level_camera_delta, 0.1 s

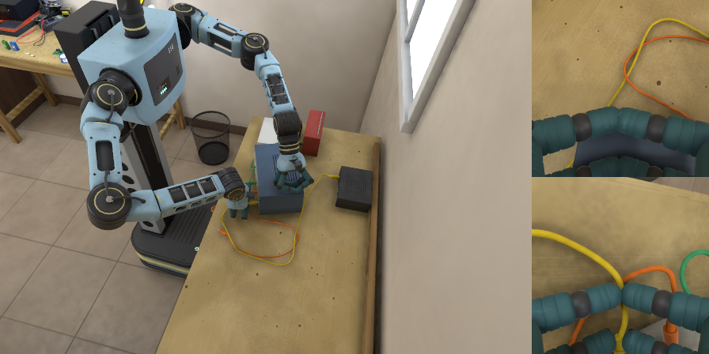R -59 930 660, 11 93 35, 8 -36 93, 0, tips 19 -6 110, 19 8 110, -19 9 109, -19 -11 109. L 106 840 637, 15 84 -52, -97 2 -24, 0, tips 19 3 108, 19 -6 109, -19 -5 105, -19 4 105. Base. Camera 946, 2 77 64, 100 -2 0

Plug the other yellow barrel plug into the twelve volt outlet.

R504499500t500502498i500496498m500498499r500503498 L500509501499500500500t500489490i500518483m500515489r500485488 B500500500
